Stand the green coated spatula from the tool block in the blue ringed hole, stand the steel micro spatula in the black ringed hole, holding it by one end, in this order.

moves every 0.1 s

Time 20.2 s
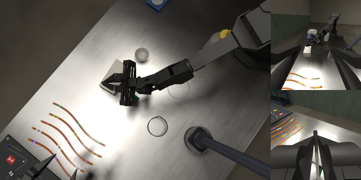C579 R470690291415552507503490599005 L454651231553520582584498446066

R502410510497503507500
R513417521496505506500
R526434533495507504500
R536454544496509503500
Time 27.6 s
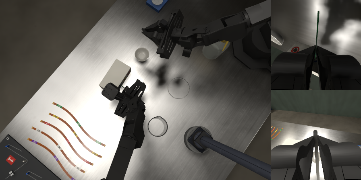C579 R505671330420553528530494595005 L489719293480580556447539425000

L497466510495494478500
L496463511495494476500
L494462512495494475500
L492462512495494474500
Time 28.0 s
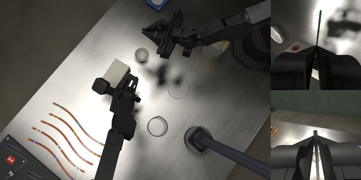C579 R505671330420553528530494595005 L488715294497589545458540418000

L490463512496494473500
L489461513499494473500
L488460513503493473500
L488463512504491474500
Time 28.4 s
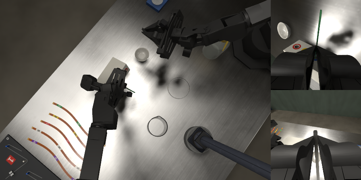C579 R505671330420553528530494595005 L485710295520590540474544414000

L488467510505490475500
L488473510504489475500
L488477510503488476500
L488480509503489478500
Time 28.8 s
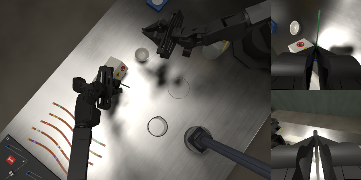C579 R505671330420553528530494595005 L483706297537582543496548413000

L489483508502490481500
L491487506502493486500
hold
hold
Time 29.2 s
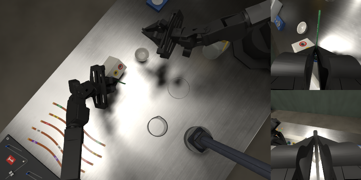C579 R505671330420553528530494595005 L481703298546576547508549413000

hold
hold
L495487501504497495500
L492481500506495491500
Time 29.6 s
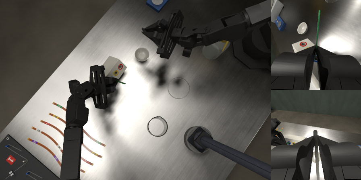C579 R505671330420553528530494595005 L481703298547574547510549413000

L489479501507492487500
L487476504507489485500
L487476505506487485500
L489477505505486485500
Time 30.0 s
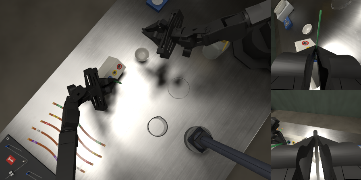C579 R505671330420553528530494595005 L479702298553565554526548416000

L490478505504486485500
L491479504503486485500
L491480503502486485500
L492480502501486485500
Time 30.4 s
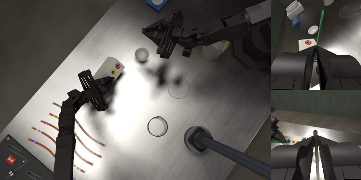C579 R505671330420553528530494595005 L477701299554557562545542421000

L493481502501487485500
L494482502500487485500
L495483502500487485500
L496484501499487485500
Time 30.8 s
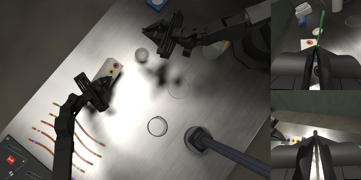C579 R505671330420553528530494595005 L476700299554550568561532428000

L499485500499487486500
L500485500498487486500
L501485500498487487500
L503486500498488487500
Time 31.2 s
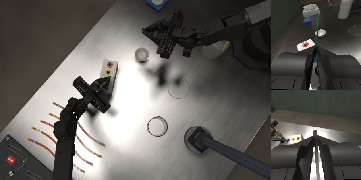C579 R505671331420553528530494595005 L474700299551546573575518436000

L504486500498488488500
L505487500497488488500
L506487500497489488500
L505487500497490489500
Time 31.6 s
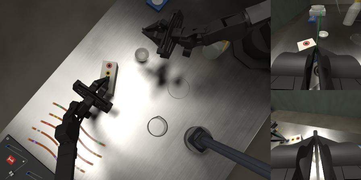C579 R505671331420553528530494595005 L474700298546545577585503447000

L501488503499493493500
L498489505
L498489506
hold
hold
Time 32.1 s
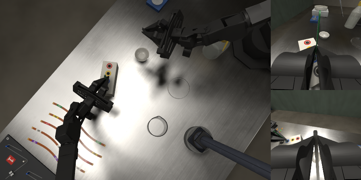C579 R505671331420553528530494595005 L474700299545544578587499451000

L498489505
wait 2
L495491505501499500500
L493493506500499500500
L491494506499499501500
L491495506499499501500
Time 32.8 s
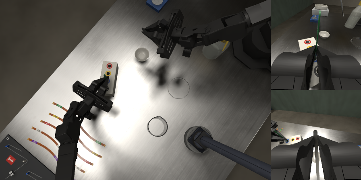C579 R505671331420553528530494595005 L473701299545546577587497451000

L492494506
hold
hold
hold
L500489503503500500500
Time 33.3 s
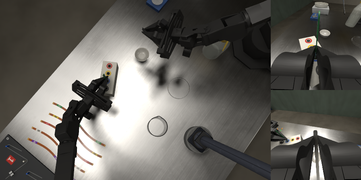C579 R505671331420553528530494595005 L472702299545548576587497451000

hold
hold
hold
L500489503
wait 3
L500489503503500500524
hold
hold
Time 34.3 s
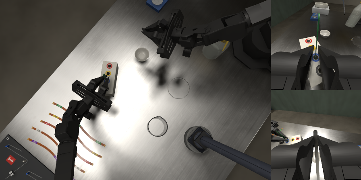C579 R505671331420553528530494595005 L472702299544547576587497451013

hold
hold
L495484495502499500500
L487476483
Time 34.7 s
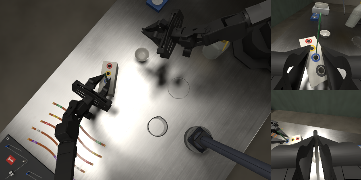C579 R505671331420553528530494595005 L472702299544548576587497451024

L477465469
L467454459503499500540
L463451453504499500540
L463451450503500501539
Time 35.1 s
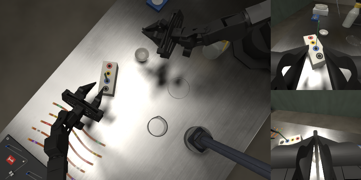C579 R505671331420553528530494595005 L465694288544548576587496451036

L468453452
L473457456
L479464463
L484470470
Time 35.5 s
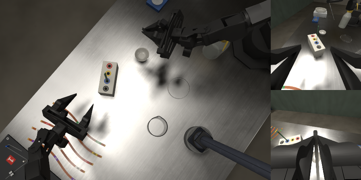C579 R505671331420553528530494595005 L456683274544547576587497451066

L489477480
L493483488
hold
hold
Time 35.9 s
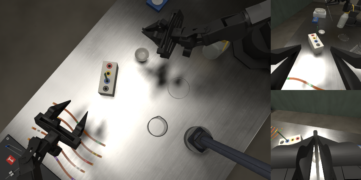C579 R505671331420553528530494595005 L453679269545548576587497451066

hold
hold
R511487497503498506500
R520489491507496509500
R518492477512492513500
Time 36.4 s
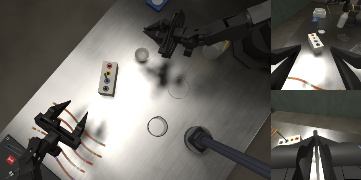C579 R507671331419551530530493595005 L453679269545548576587497450066

R506494461515487517500
R484488450514486520500
R463483445511486521500
R448480444507488521500
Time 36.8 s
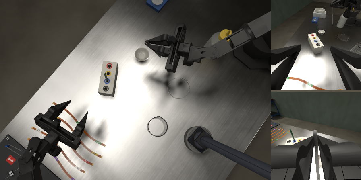C579 R505671318409532525521485597005 L453679269545548576587497450066

R438474445503489522500
R435472450500491522500
R436472455499493521500
R438473460498494521500
